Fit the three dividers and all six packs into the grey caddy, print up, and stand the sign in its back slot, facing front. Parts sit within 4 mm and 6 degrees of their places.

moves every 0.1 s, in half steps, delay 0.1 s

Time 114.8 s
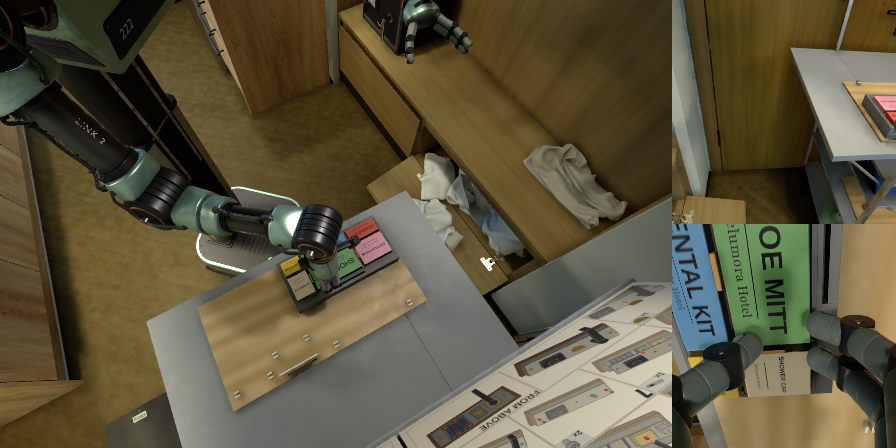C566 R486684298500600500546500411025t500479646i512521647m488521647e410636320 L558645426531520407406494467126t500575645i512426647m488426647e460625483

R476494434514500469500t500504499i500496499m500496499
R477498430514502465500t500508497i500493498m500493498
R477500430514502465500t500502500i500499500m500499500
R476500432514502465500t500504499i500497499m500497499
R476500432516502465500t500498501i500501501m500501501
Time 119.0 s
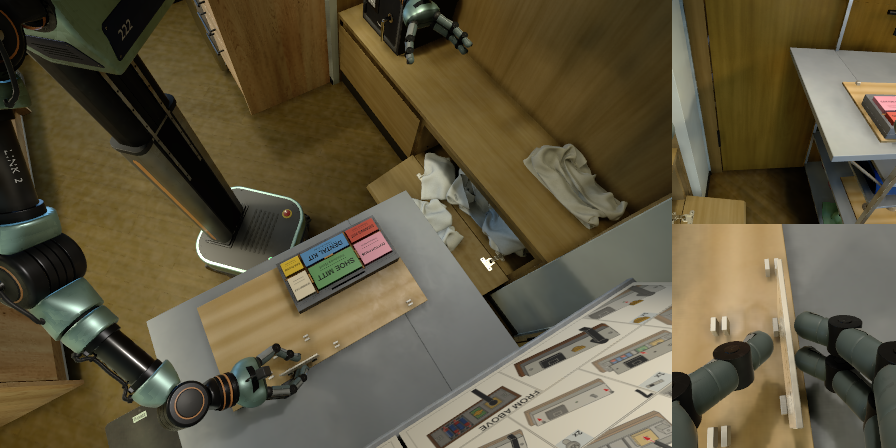C566 R473695252572564527540494409009t500486645i512512647m488512647e381620286 L558645426531521407406494467126t500575645i512426647m488426647e460625483

Rt500504500i500495500m500494500
Rt500504500i500495500m500494499
Rt500499500i500495500m500499499
Rt500505497i500496498m500494497
Rt500512494i500493496m500490495
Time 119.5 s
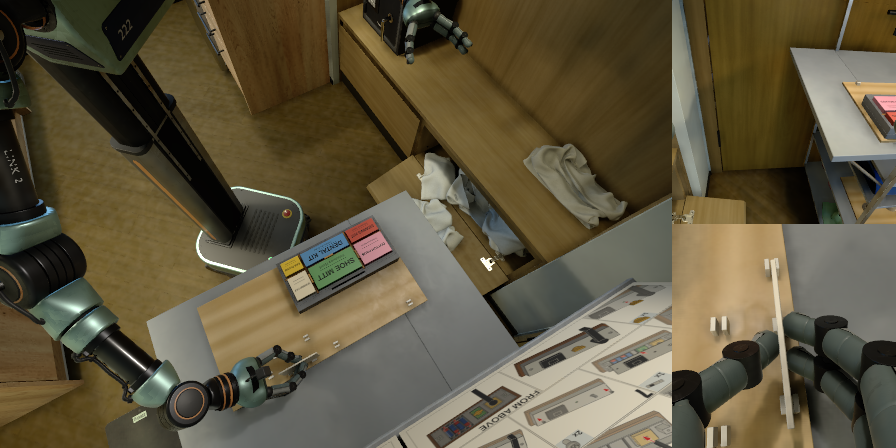C566 R473695252572564527540494409001t500489646i512506647m488507647e381620286 L558645426531521407406494467126t500575645i512426647m488426647e460625483

Rt500517492i500491495m500487494
Ri500491495
Ri500490495m500487494
Rt500514493
hold
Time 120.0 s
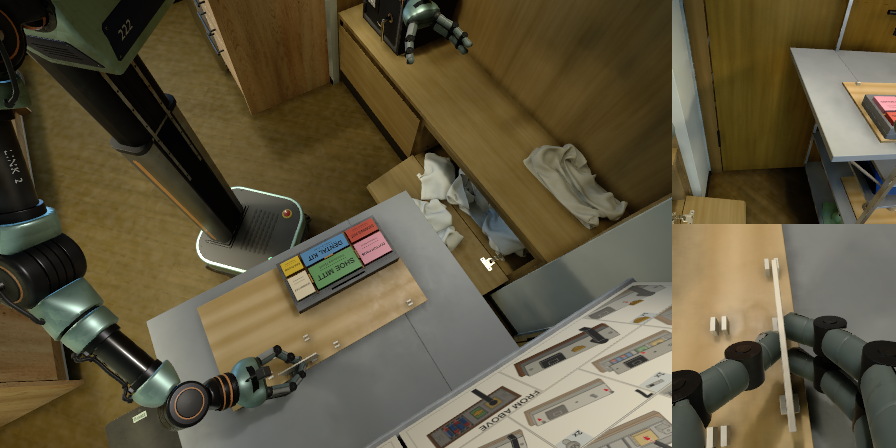C566 R473695252572564527540494409000t500492644i512506646m488507646e381620286 L558645426531521407406494467126t500575645i512426647m488426647e460625483

hold
R498488502
R500474504
R507454516
R518440535
R534452562
R546472585
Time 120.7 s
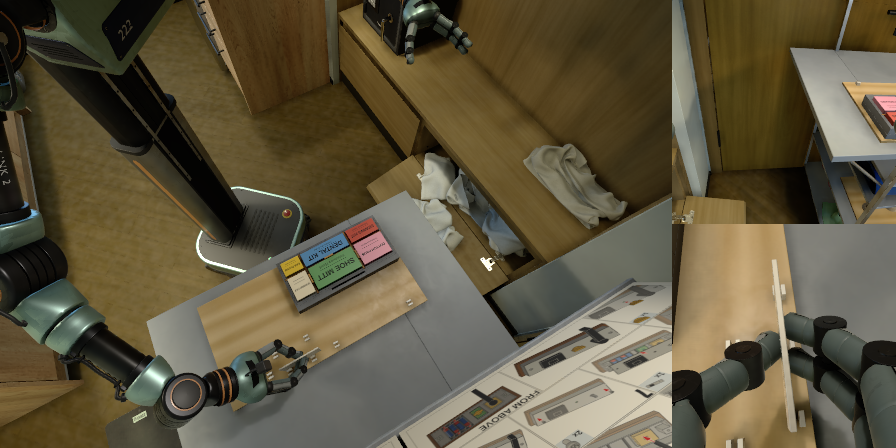C566 R476685258571565527540494409000t500492644i512506646m488506646e374617285 L558645425531521407406494467126t500575645i512426647m488426647e460625483

R552486596
R554494596
R556496596
R552498596
R550498593
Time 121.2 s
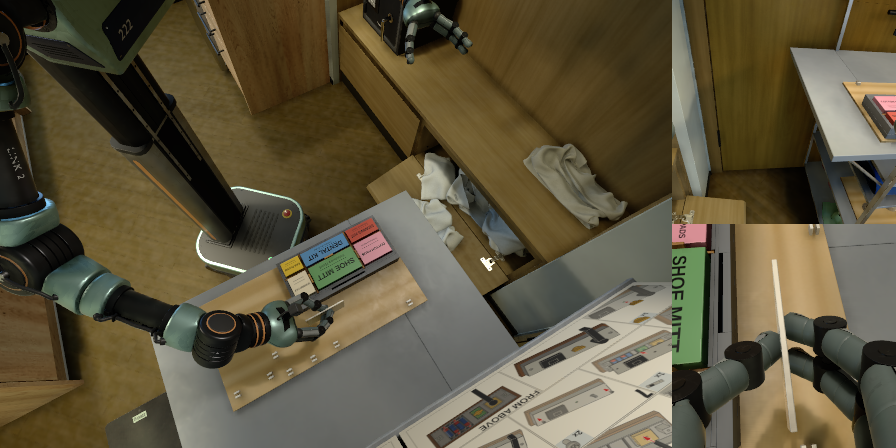C566 R490683281572564527540494409000t500492644i512506646m488506646e376626294 L558645426531521407406494467126t500575645i512426647m488426647e460625483

R545498583
R534496560
R518496535
R503498512
hold
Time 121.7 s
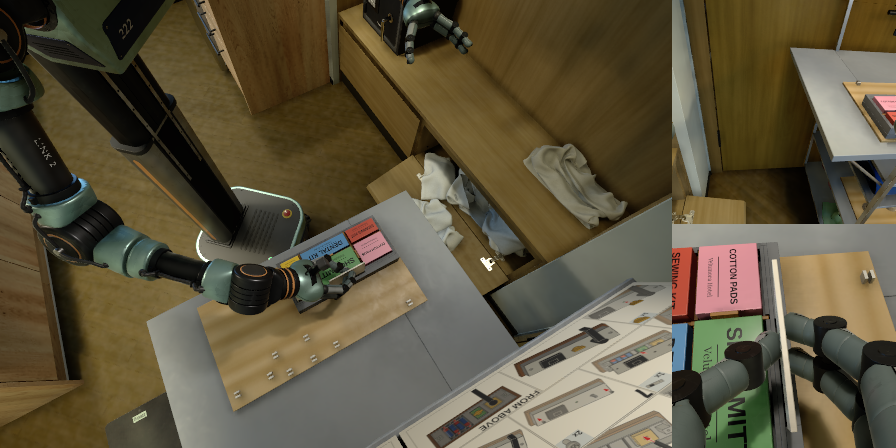C566 R501683300572564527540494409000t500492644i512506646m488506646e383635308 L558645426531521407406494467126t500575645i512426647m488426647e460625483

hold
R498498500
R500500500502500498500
R500506500504500494500
R498512496507500492500
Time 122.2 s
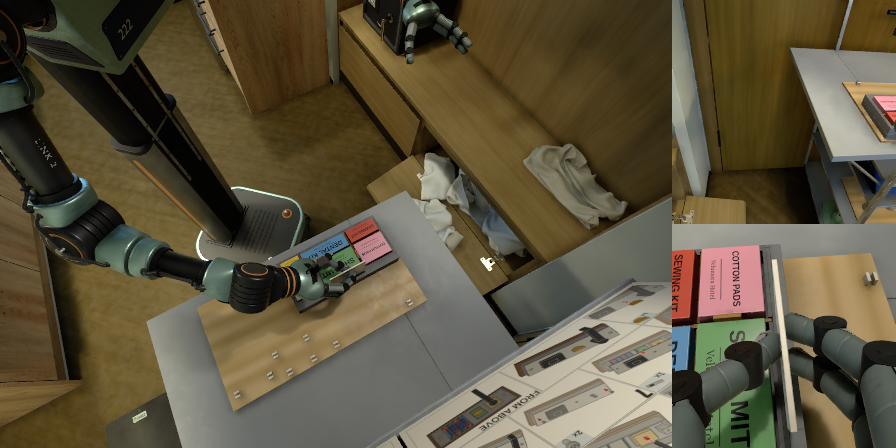C566 R501683300572563528540495409000t500492644i512506646m488506646e383635308 L558645426531521407406494467126t500575645i512426647m488426647e460625483

R496512496507500492500
R496508496
R496508500502500498500
R498506500
R496504500
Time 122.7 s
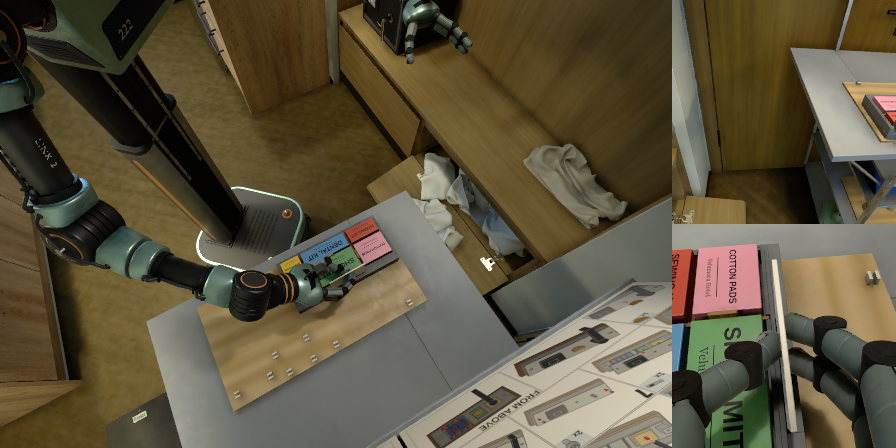C566 R501687299575559531540497408000t500492644i512506646m488506646e384635308 L558645426531521407406494467126t500575645i512426647m488426647e460625483

R494504498
R496508500496500506500
R500510502493500510500
R502506502495500508500
hold
